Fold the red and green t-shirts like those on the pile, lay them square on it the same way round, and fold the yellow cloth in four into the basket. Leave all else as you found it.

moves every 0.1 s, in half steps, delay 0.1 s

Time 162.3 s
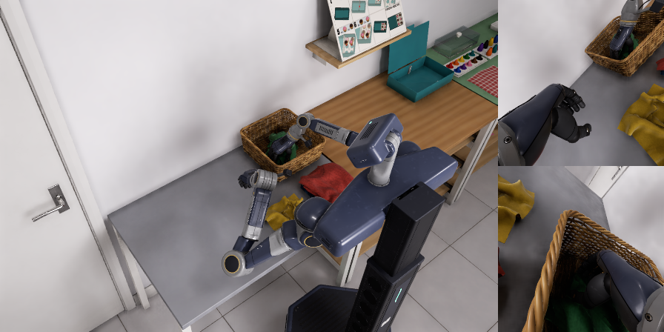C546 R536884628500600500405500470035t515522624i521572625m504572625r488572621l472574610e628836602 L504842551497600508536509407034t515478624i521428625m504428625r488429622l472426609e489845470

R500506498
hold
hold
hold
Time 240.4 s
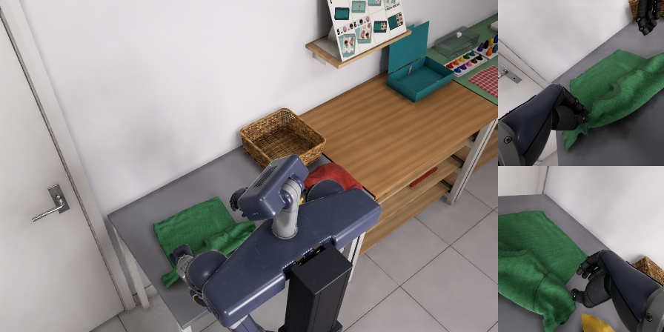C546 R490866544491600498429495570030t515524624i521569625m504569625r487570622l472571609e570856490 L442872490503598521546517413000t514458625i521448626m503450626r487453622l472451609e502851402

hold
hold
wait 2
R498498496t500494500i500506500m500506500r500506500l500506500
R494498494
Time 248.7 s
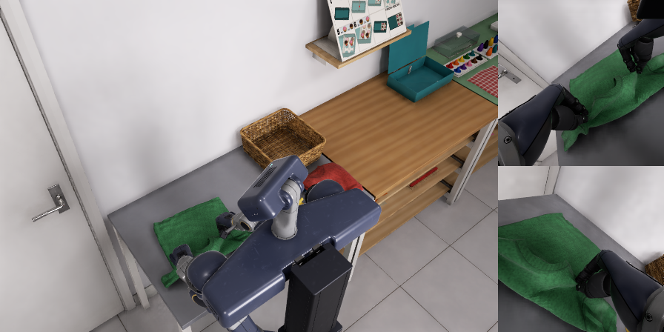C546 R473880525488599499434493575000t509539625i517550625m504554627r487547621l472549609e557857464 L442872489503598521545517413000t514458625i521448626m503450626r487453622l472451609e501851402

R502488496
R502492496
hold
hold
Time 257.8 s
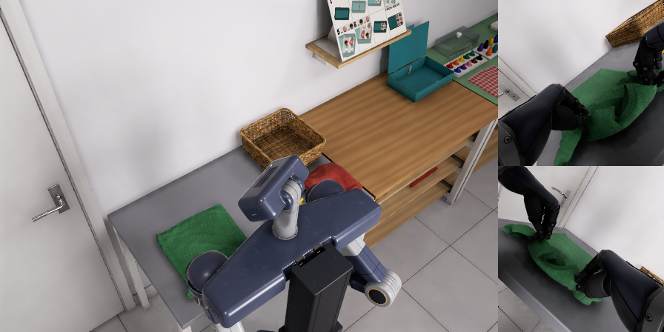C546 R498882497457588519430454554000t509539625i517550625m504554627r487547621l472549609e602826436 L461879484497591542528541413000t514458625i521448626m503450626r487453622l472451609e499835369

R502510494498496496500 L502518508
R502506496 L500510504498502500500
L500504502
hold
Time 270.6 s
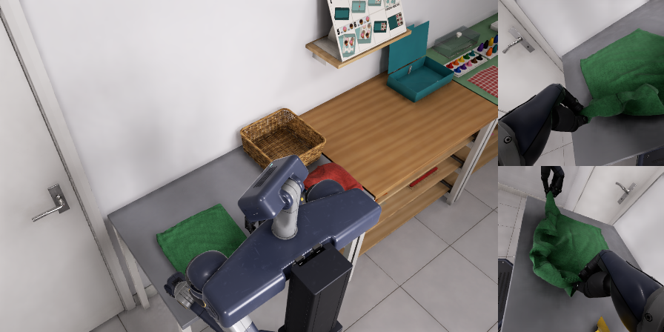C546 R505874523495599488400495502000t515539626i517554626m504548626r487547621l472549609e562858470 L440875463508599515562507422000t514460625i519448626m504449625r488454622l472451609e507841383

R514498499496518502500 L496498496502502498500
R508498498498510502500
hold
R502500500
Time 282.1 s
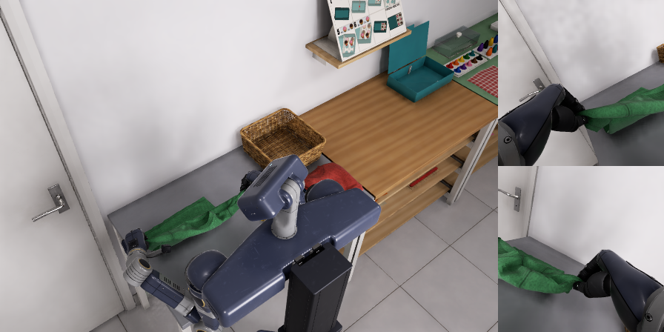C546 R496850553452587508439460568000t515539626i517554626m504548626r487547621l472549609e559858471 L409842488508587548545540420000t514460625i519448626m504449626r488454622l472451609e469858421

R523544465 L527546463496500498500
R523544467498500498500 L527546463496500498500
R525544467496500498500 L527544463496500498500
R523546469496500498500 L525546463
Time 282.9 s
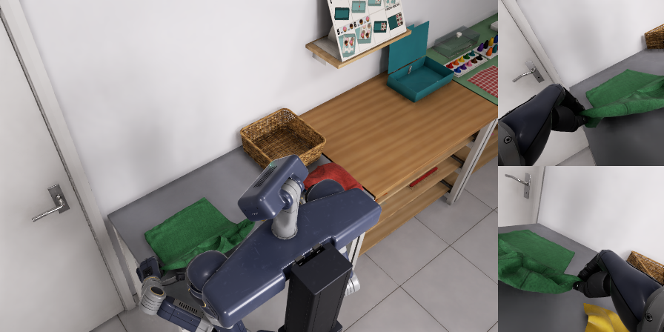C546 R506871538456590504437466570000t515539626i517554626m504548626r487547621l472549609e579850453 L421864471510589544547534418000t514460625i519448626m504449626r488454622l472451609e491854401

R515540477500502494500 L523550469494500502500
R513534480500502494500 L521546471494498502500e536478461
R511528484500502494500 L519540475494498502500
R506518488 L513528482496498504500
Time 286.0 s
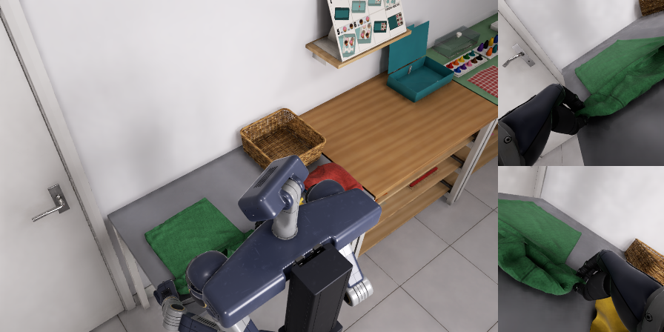C546 R511885532470595508436474572021t515529625i521565626m504565626r487565623l470569610e584845445 L429885463502595531548526416022t515470625i521434626m504433626r487434623l471431611e505844387

R502496498496500496500t500490500i500510499m500510499r501509499l501508499 L500498498494498500500t500511499i500491499r501492498l502492499
R502496498496500494500i500504500m500505500r500506500l501504499 L500496498494498498500t500503500r500496499
R500494500496502494500 L500496500494500498500r500497500
R500494500496500494500r500502500l501501500 L500496500494500498500
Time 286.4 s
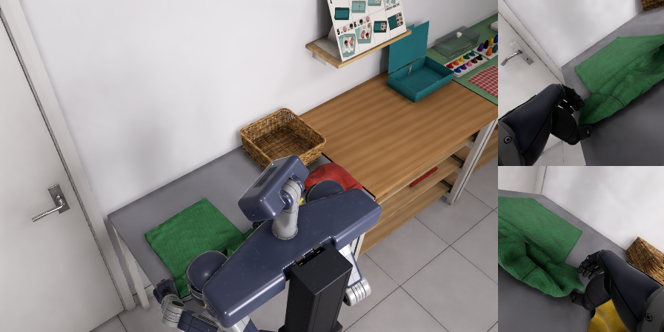C546 R511884532474597505435479573041t515519625i521575626m504574625r488574622l472576609e583846446 L429884463503597526548521415041t515481624i521425625m504426625r487426622l473423610e504845388

R500496500496500494500 L500496500494500498500
R502496500496500494500i500499500 L500496500492500498500
R502496498496500496500 L500498500494500498500
R502496498498500496500 L502498498494500498500
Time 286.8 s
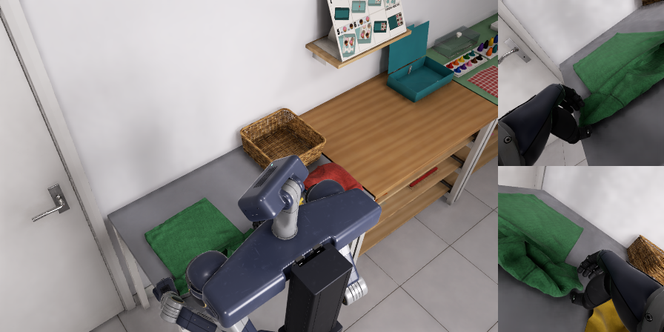C546 R511884532479598502434484574040t515519625i521574626m504574626r488575622l472577609e581848447 L429884463505598521549516414041t515481624i521425625m504426625r488425622l473423610e503846389

R500496498498500496500 L500496498
L500496500496500500500
R500498500498500498500
hold
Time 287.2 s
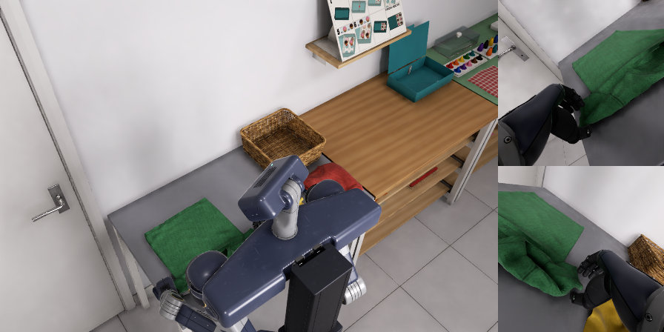C546 R511883532481598501434486574040t515519625i521574626m504574626r488575622l472577609e580848448 L429883463505598518549514414041t515481624i521425625m504426625r488425622l473423610e502847390

hold
hold
R500496498t500493500i500508500m500508500r500507500l500508500 L500496500t500508500i500492500m500491500r500491500l500492500
R500490498500500498500t500484500i500516500m500516500r500514500l501512500 L500490502498500500500t500517500i500484500m500483500r500485500l500485499
R498480498498498496500t500477500i500523500m500523500r500520500l500520496 L500480504496502498500t500523500i500477501m500479501r500480501l500481496
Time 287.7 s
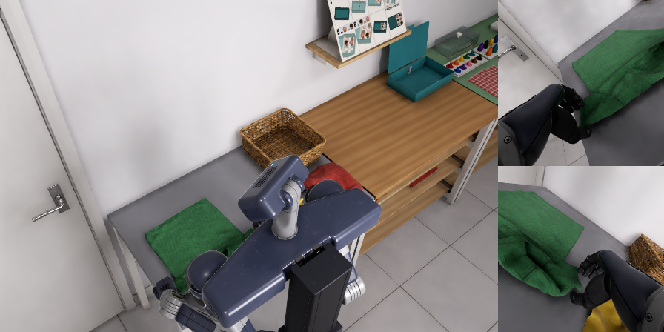C546 R511883532481598501434487574049t515515625i521579626m504579626r488579622l472582609e580849449 L429883463505598518549513414050t515485625i521420625m504420625r488420622l473417610e501847390

R494470496498496494500t500478499i500522499m500522500r500520500l499518493 L502470508494504498500t500519500i500482501m500479500r500479500l500485494
R488468490496494492500r500513499l499511495 L505468514490504500500t500513498l500491496
R483470483496494490500r500508499l500506497 L513470521488506500500t500506499i500495499r500493499l499494497
R479480477496494490500 L525480523490508500500
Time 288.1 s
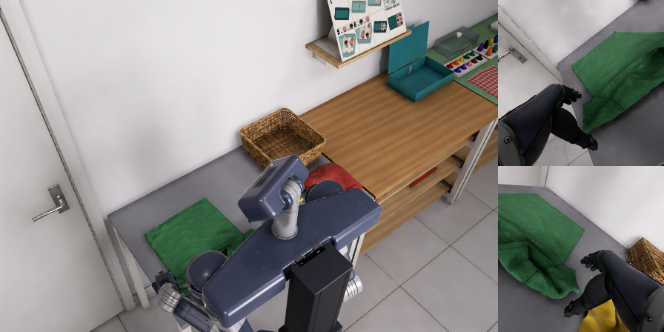C546 R510877530486599498431492572096t515491624i521604625m504603626r488602622l472600604e577851453 L430877465506599512547508412095t515508624i521400626m504397626r487396622l473400605e496850393

R475490469498492492500l500502499 L533492523492508500500
R471494467498492494500 L537496523494508500500
R473496467498492496500 L539496524496508500500
R473498465498492496500 L539498522496506500500
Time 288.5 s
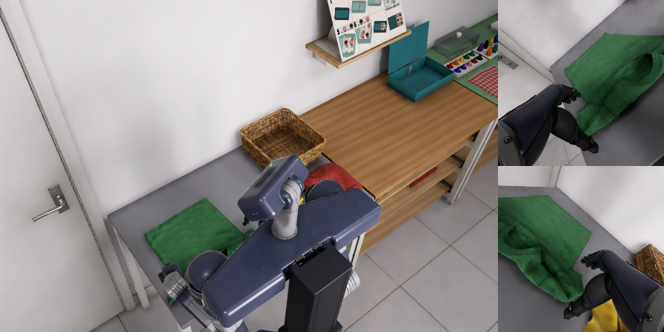C546 R504874524492600496427497568096t515490624i521604625m504604626r488604621l472603603e577852457 L437875471507600506541502409096t515510624i521396625m504396625r487396622l472397603e493851392

R471498465498494498500 L539500522498506500500
R471498465500494498500 L539500522498506500500
R473500465500494498500 L537500521498506500500
R473502465500494498500 L535502521498506502500
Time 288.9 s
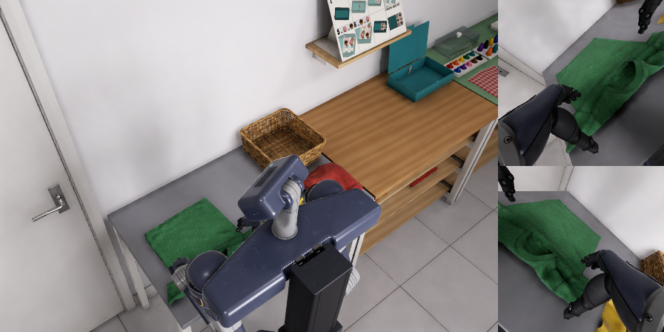C546 R498874516495600495424499565096t515490624i521604625m504604626r488604621l472603603e578853459 L446875475507600503537500407096t515510624i521396625m504396625r487395622l472397603e491851390

R473506467500494498500 L535506519498506502500
R473514467502494498500 L533514515500506502500
R477522471502496498500 L530522511500506502500
R485530479 L520530507
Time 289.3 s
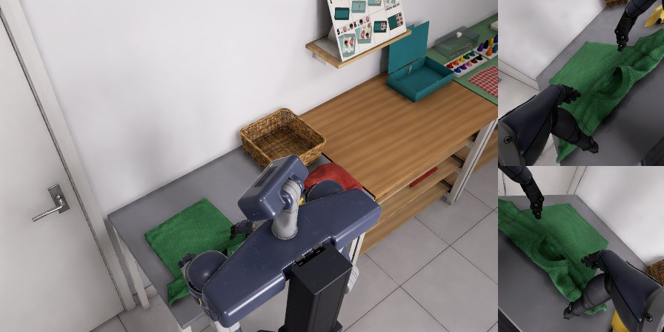C546 R492876509497600496421500561096t515490624i521604625m504604626r488604621l472603603e579853461 L453877479506600502533500406096t515510624i521396625m504396625r487395622l472397603e490850388

R492538488500498500500 L512536504
R498538494 L506536502
R500532498 L504532500
R500522500 L502522498
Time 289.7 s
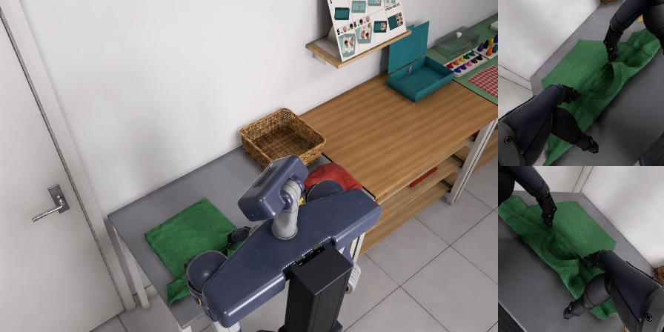C546 R490884507497600496420500561096t515490624i521604625m504604626r488604621l472603603e581852460 L455885480506600501532499405096t515510624i521396625m504396625r487395622l472397603e491849386

R502514498 L500512498
R502506498
hold
R500500500
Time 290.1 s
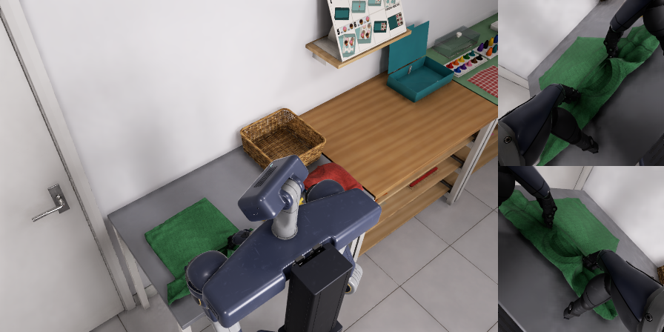C546 R490887507497600496420500561096t515490624i521604625m504604626r488604621l472603603e581852460 L455887480506600502532500405096t515510624i521396625m504396625r487395622l472397603e491849385

hold
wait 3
R502498496 L502500498
R504498494 L504500496
R506500490 L506500492
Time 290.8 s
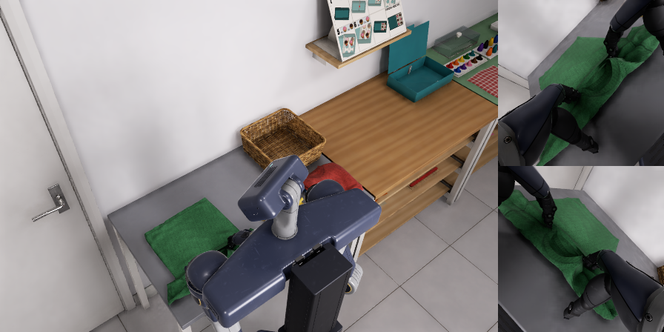C546 R491887507497600496420500561096t515490624i521604625m504604626r488604621l472603603e582852459 L455887480506600502532500405096t515510624i521396625m504396625r487395622l472397603e491849385

R511498486 L508500488
R513498480 L511500484
R515500479 L513500482
R515500479 L515500481
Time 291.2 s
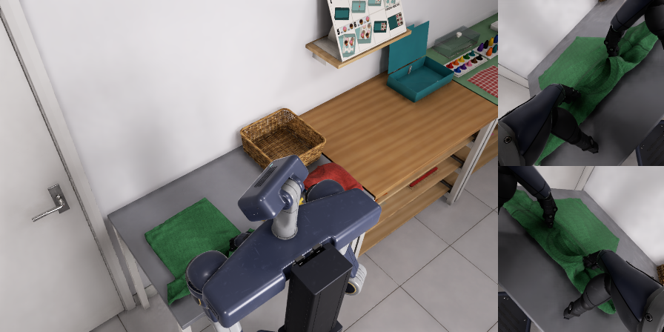C546 R493887503497600496420500561096t515490624i521604625m504604626r488604621l472603603e586850457 L457887477505600502532500405096t515510624i521396625m504396625r487395622l472397603e494846382

R515498479 L515500481
R515498481 L513500482500500502500
R515500481 L513500482
R515500479 L515498481
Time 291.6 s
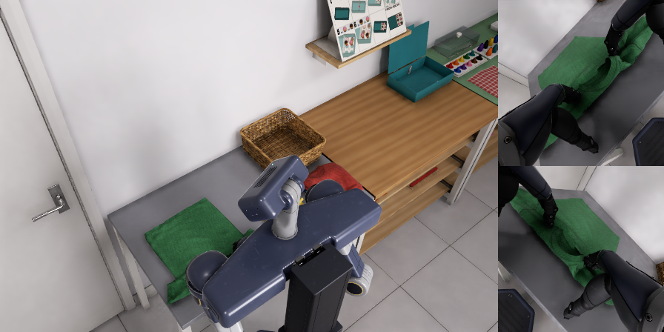C546 R496887499497600496420500561096t515490624i521604625m504604626r488604621l472603603e590846455 L460887473505600502532500405096t515510624i521396625m504396625r487395622l472397603e496843377

R515498479 L515498481
R513498482 L513498482
R511500484 L511498484
R508500488 L506500488
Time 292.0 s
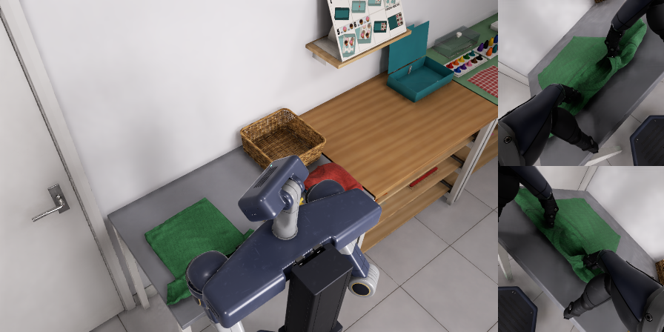C546 R499887495497600496420500561096t515490624i521604625m504604626r488604621l472603603e594843452 L463887469505600502532500405096t515510624i521396625m504396625r487395622l472397603e499838373

R504500494 L504500494
R502500498
hold
hold
hold
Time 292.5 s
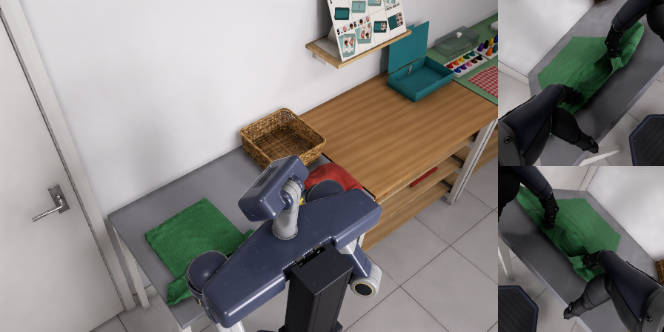C546 R500887494497600496420500561096t515490624i521604625m504604626r488604621l472603603e595843452 L464887469505600502532500405096t515510624i521396625m504396625r487395622l472397603e499838372

hold
hold
R500502500
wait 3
L500498500
L500494500
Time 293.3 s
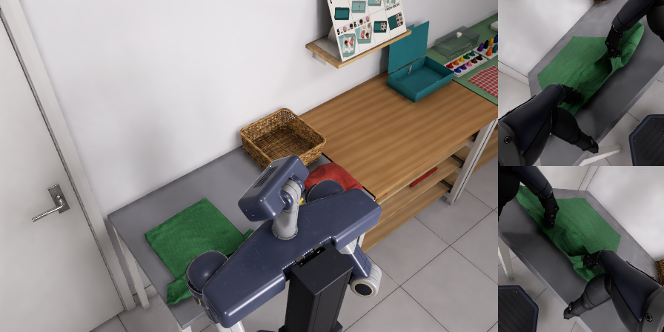C546 R500887494497600496420500561096t515490624i521604625m504604626r488604621l472603603e595843452 L464887469505600502532500405096t515510624i521396625m504396625r487395622l472397603e499838372

L500486500
L498482502500502498500
L492484512
L487490520
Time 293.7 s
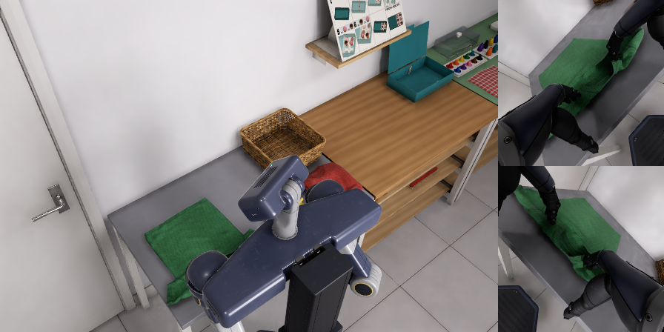C546 R500887494497600496420500561096t515490624i521604625m504604626r488604621l472603603e595843452 L463884470505600502531500405096t515510624i521396625m504396625r487395622l472397603e498839373

L485496523
L485500525
L487504524
L491512520
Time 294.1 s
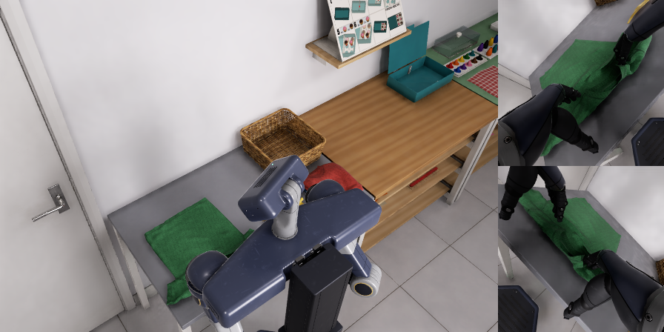C546 R500887494497600496420500561096t515490624i521604625m504604626r488604621l472603603e595843452 L460884475506600501531500405096t515510624i521396625m504396625r487395622l472397603e494845379

L496518512
L500518504
L502514498
L502510496
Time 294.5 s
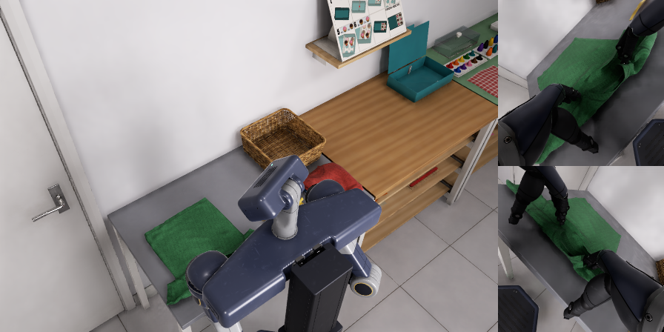C546 R500887494497600496420500561096t515490624i521604625m504604626r488604621l472603603e595843452 L459887476506600501531500405096t515510624i521396625m504396625r487395622l472397603e494846380

hold
hold
hold
L502498496
R500500498 L504498494
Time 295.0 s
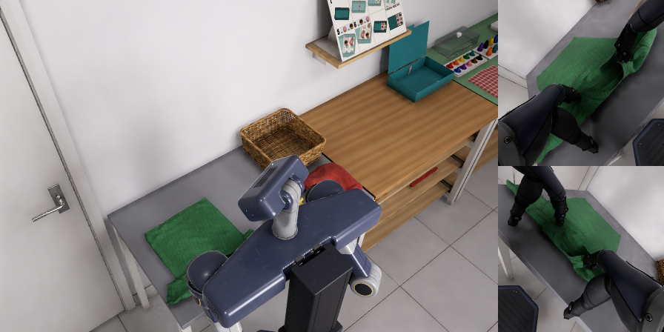C546 R500887494497600496420500561096t515490624i521604625m504604626r488604621l472603603e595843452 L459888476506600501531500405096t515510624i521396625m504396625r487395622l472397603e494845380

R502500494 L506500490
R506500492 L511500486
R508498490 L513500480502498502500
R506498490 L515498479
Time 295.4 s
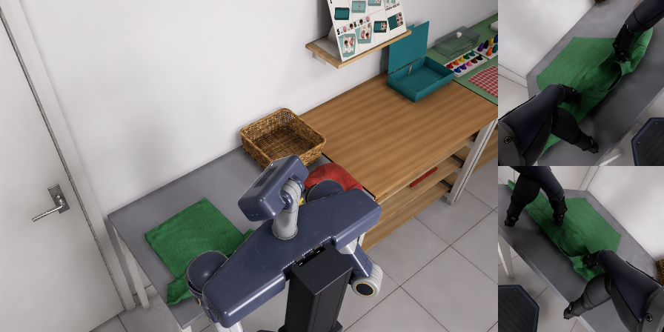C546 R501887493497600496420500561096t515490624i521604625m504604626r488604621l472603603e596841451 L461888473505600502532500405096t515510624i521396625m504396625r487395622l472397603e496842376

R506500488 L517498479
R508502488 L517500479
R508500488 L515500479
R509500486 L515498479
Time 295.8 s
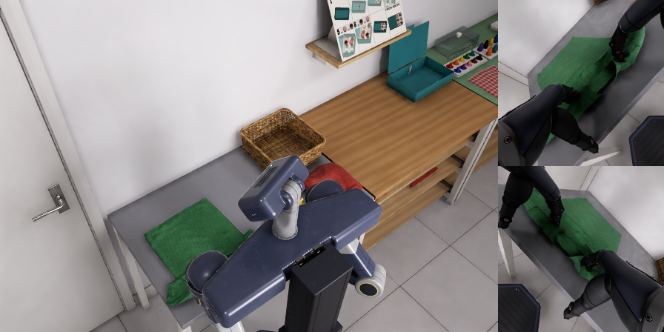C546 R502887490497600496420500561096t515490624i521604625m504604626r488604621l472603603e598839449 L465888468505600502532501405096t515510624i521396625m504396625r487395622l472397603e499837371

R511500486 L517500479
R511500486 L517500479
R511500486 L515500479
R511500484 L515500479
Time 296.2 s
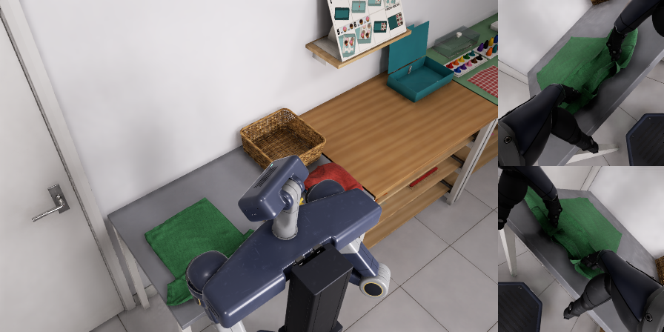C546 R505887487497600496420500561096t515490624i521604625m504604626r488604621l472603603e601836448 L468888464505600502532501405096t515510624i521396625m504396625r487395622l472397603e502831366

R511500486 L513500482
R508500488 L511500484
R506500490 L508500488
L506500492
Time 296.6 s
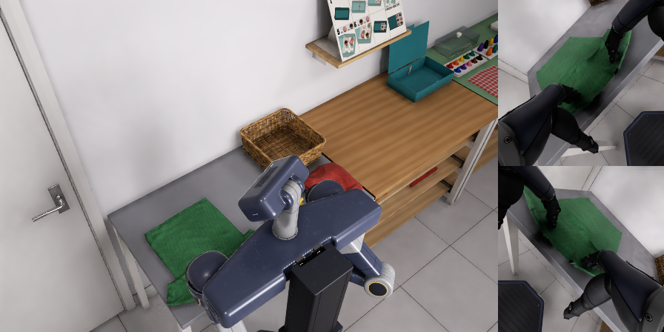C546 R507887484497600496420500561096t515490624i521604625m504604626r488604621l472603603e603833446 L471888460505600502532501405096t515510624i521396625m504396625r487395622l472397603e503826363

hold
hold
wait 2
R500492498t500510501i500492501m500493500r500491500l500494503 L498490500t500489501i500511501m500508500r500508500l501506503
R500480500t500514501i500488501m500489500r500487500l500491504 L498478502t500486501i500514501m500512500r500511500l501509504
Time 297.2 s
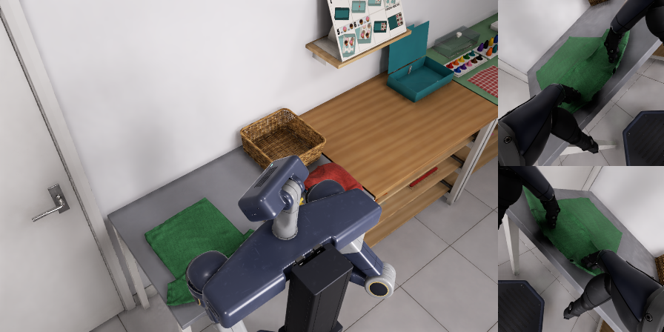C546 R507887484497600496420500561096t515490624i521604625m504604626r488604621l472603603e603833446 L471887460505600502532501405096t515510624i521396625m504396625r487396622l472397603e504825362

R498462504t500512500i500488500m500489500r500488500l500492504 L498460504498502500500t500488500i500512500m500512500r500511500l500509504e506502506
R494448510500498500500t500509499i500490499m500489499r500487500l500494503 L492446506498504500500t500490500i500510500m500512500r500511500l500507503e502512512
R481442525500492500500t500511500i500490500m500489500r500487500l500488502 L481442515498510500500t500489500i500511500m500512500r500511500l500511502e479540521
R466446543500486500500t500514500i500488500m500488500r500488500 L473450525498516500500t500487500i500511500m500512500r500511500l500515501
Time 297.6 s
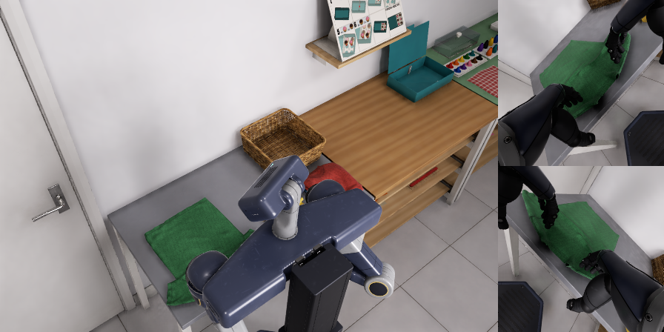C546 R506878486497600496420500560066t515507624i521587625m504589625r488586621l472592608e601837448 L470878461505600501530500405065t515493625i521414626m504413625r488412622l472409608e502829365

R454458558500484498500t500512500i500488500m500488500r500488500l500488500 L467462529498520500500t500489500i500511500m500512500r500512500l500512500
R449470564500482498500t500510500i500488500m500488500r500488500l500488500 L465474529498522500500t500491500i500512500m500512500r500512500l500511500
R449478568500482500500t500509500i500488500m500488500r500490500l500487500 L467480527500522500500t500491500i500511500m500512500r500512500l500510500
R449484568500484500500t500508500i500495500m500495500r500495500l500495500 L469486525500522500500t500491500m500506500r500506500l500505500
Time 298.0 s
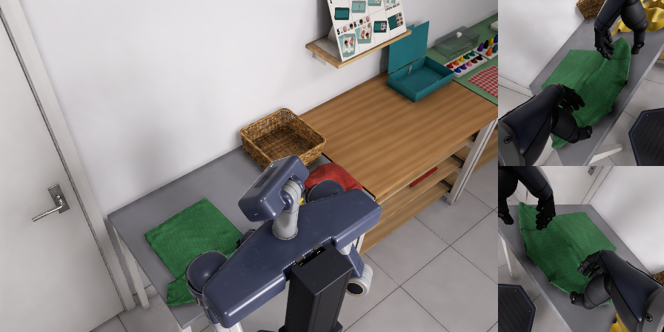C546 R496869498498600496413500549036t515521625i521572626m504573626r488570621l472574609e581852460 L463870467504600500515499401035t515479625i521429626m504428626r488427622l472426609e493844377

R449488568502486500500t500503500i500495500m500494500r500497500l500496500 L471490525500522500500t500496500m500504500r500505500l500504500
R449488568502484500500i500499500m500499500r500499500 L471492525500520500500t500499499i500502499
R449492568500484500500t500505499i500495499m500497499 L469494525500520500500t500495498i500504499m500503499
R449494568500486500500t500502500i500499500m500498500 L469494525500522500500t500498500i499500500m500501500
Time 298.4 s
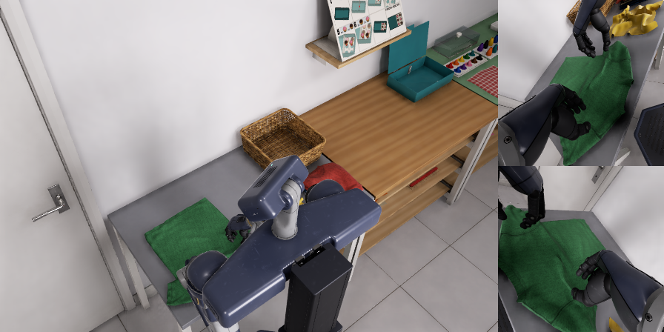C546 R485867513499600496407501538026t515526625i521566626m504567626r488566621l472569609e561858474 L456868472504600499499499400024t515473624i521435625m504434626r488433622l472432609e486853391

R449494568502486502500t500506498i500496499m500498499 L469496523500522500500i500499501
R451494566502484502500t500499500i500501500m500499500 L471496521500520502500i500498500
R458496560502486500500 L475496519502518502500
R462498551502488500500 L479498517502516500500
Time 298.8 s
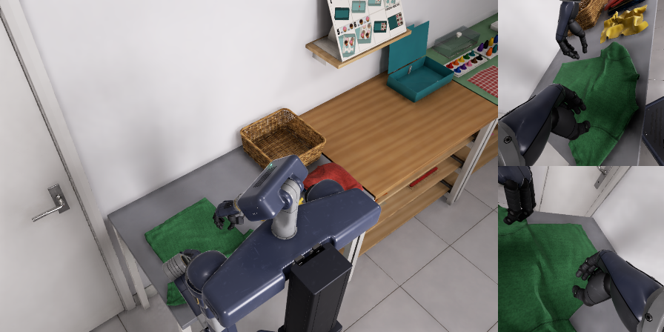C546 R472866530500600496403501526021t515529624i521564625m504565625r488566621l472568609e547857487 L448867478503600499481499402022t515472624i521435625m504435626r488434622l472432609e479857404

R473498535502492502500 L486498511500512500500
R485498521 L492498506500506500500
R496498508 L498500502500502500500
R500498500
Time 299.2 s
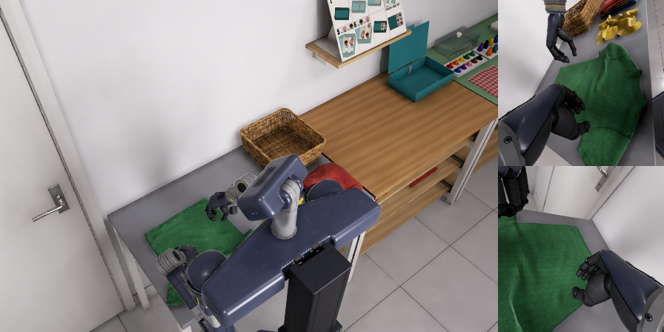C546 R468866536499600497402500522022t515528624i521565625m504565625r488566621l472568609e543856491 L446867480504600499475500403022t515472624i521434625m504435626r488434622l472432609e477858409

R502498498500498500500
hold
hold
B500500501
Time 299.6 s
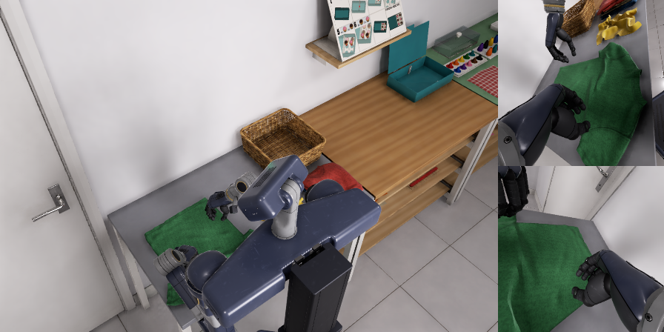C546 R468866536499600497402500521022t515528624i521565625m504565625r488566621l472568609e543856492 L446867480504600498475499403022t515472624i521434625m504435626r488434622l472432609e477858409

B500500510
B500500527
R500500498 L500498498 B500500545
B500500556
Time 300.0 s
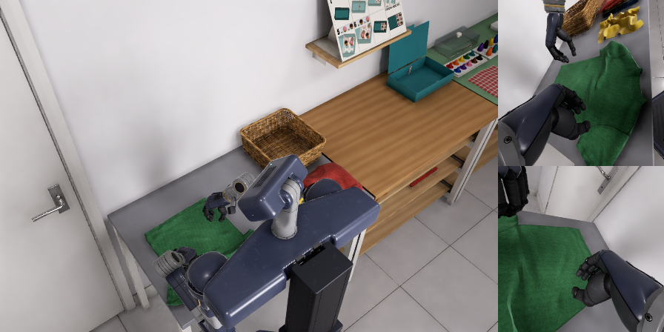C546 R460866531499600496401500514022t515528624i521565625m504565625r488566621l472568609e538856493 L443867474503600499483499401022t515472624i521434625m504435626r488434622l472432609e478858406

B500500559
B500500554
B500500543
B500500526
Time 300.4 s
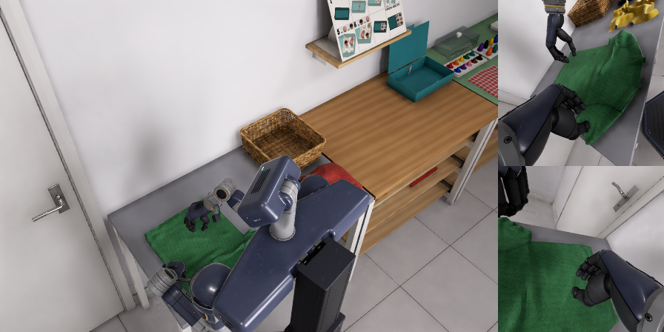C546 R446866520500600497400500499022t515528624i521565625m504565625r488566621l472568609e528856494 L437867461504600499498499400022t515472624i521434625m504435626r488434622l472432609e483858398

hold
hold
hold
hold
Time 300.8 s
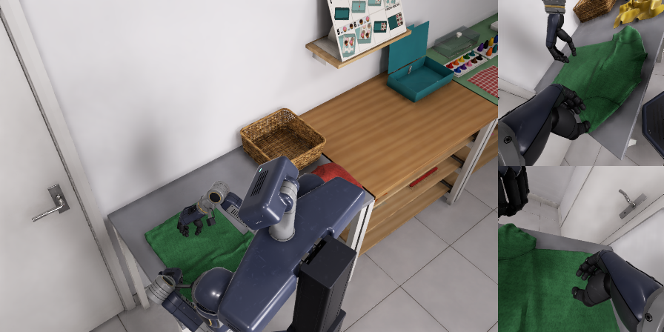C546 R444866518500600497400500496022t515528624i521565625m504565625r488566621l472568609e527856494 L436867459504600499500499400022t515472624i521434625m504435626r488434622l472432609e483858398

hold
R494498502500498500500 L500500498500504500500
R486500505502496500500 L500500500500508500500
R470500511502494500500 L498500500500514500500
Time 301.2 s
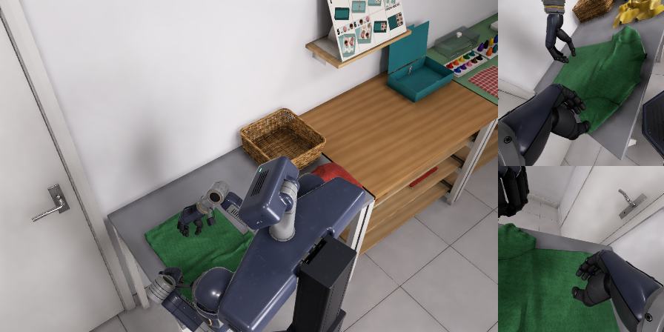C546 R442866518500600497400500495022t515528624i521565625m504565625r488566621l472568609e525855495 L436867459504600499498499400022t515472624i521434625m504435626r488434622l472432609e483858398

R455500514502490500500 L496502500500520500500
R445502518502488502500 L494506502502526502500
R439506520504486502500 L494508502502530502500
R439506520504486502500 L494508500500532502500
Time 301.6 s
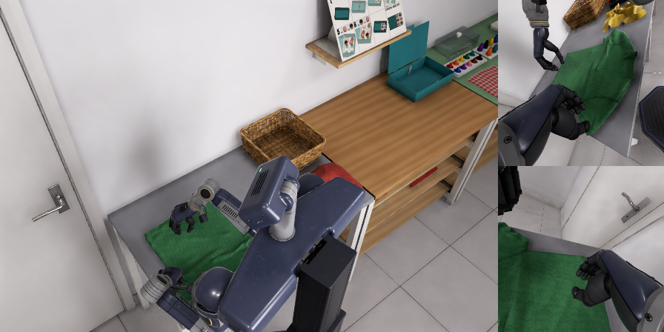C546 R432867522500600498401500488022t515528624i521565625m504565625r488566621l472568609e516851500 L435868459503600499482500402022t515472624i521434625m504435626r488434622l472432609e479858403

R439506522502486502500 L494510500500532500500
R441508520502484502500 L494512502500532500500
R443512520502484500500 L494512502502532502500
R443514520500484500500 L494514502502532502500
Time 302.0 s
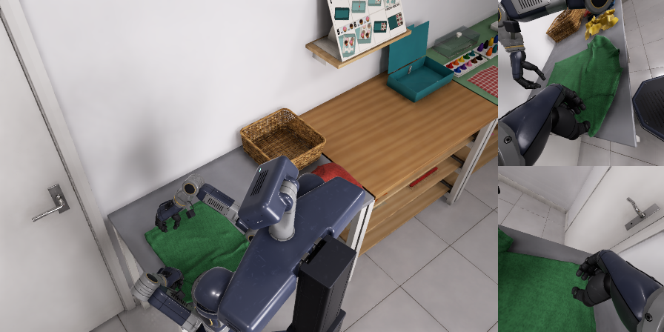C546 R418869527500600500403500476022t515528624i521565625m504565625r488566621l472568609e506844506 L433871460502600499458500409022t515472624i521434625m504435626r488434622l472432609e474858407

R443518518500486502500 L494516502500532502500
R447524518500486502500 L494518504500532502500e474498511
R449530518500484502500 L496522502502530500500e470498497
R455530516502486502500 L496522500502526500500e472498491
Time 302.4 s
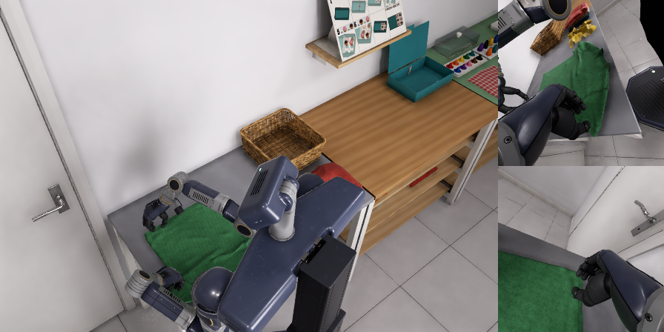C546 R406874531501600499406501465022t515528624i521565625m504565625r488566621l472568609e495834512 L431875460501600500437500422022t515472624i521434625m504435626r488434622l472432609e469858409

R464528511502488502500 L496520500500524502500e476496493
R476520507500492502500 L498514502500518502500e482496497
R486512505500496502500 L500508500500510500500e488498500
hold
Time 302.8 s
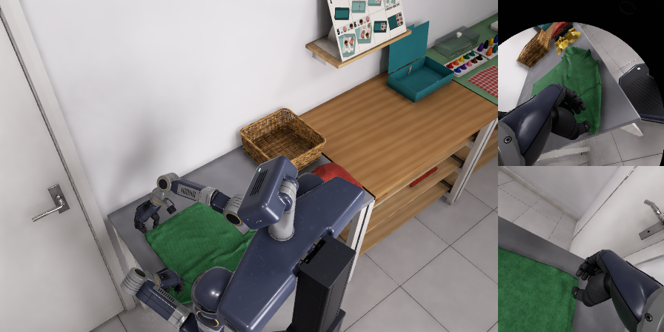C546 R398880534501600500410500457022t515528624i521565625m504565625r488566621l472568609e489824514 L430879461500600500426500433022t515472624i521434625m504435626r488434622l472432609e465857408

hold
L502498500
hold
hold
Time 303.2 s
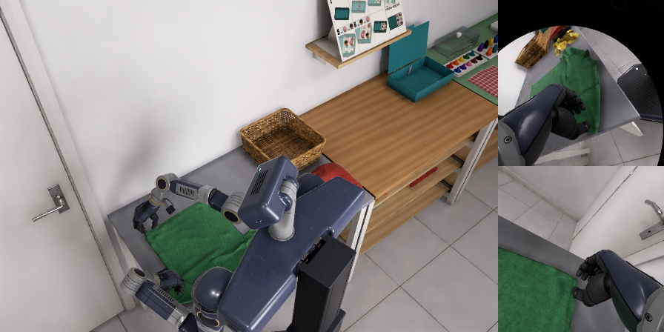C546 R398880534500600500410500457022t515528624i521565625m504565625r488566621l472568609e489824514 L430879461500600500426500433022t515472624i521434625m504435626r488434622l472432609e465857408

hold
R504498498
hold
R504498498
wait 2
R504500498 L502502500
